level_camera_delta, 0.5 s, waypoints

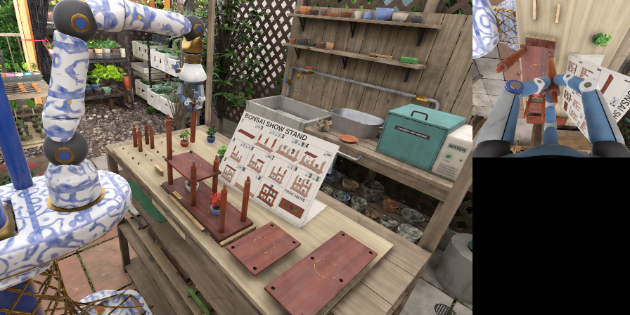R -128 307 962, 1 100 0, 95 -1 30, 11, tips 0 -10 144, 13 6 145, -15 7 145. Base. Camera 640, 4 46 89, 100 -8 0

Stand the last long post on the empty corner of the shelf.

R488529503499500496489t500509495i478496488m524493487 B500500500
